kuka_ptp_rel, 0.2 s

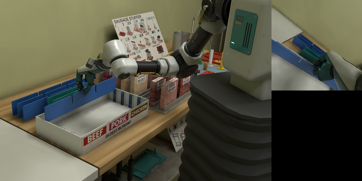R joints -11 37 117 -5 -88 73, 367 -469 118, 6 -10 -99, 49 -87 12, 0, tips 15 41 124, 24 54 125, 8 54 125, -10 38 58, -22 42 51. Torso joints 448. Base. Camera 723 692 638, -41 -83 -39, -91 42 6

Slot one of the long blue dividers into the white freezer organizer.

PTP_REL {A1 -0.68, A2 0.50, A3 0.04, A4 0.39, A5 0.84, A6 1.07}
GRIP(0.4)
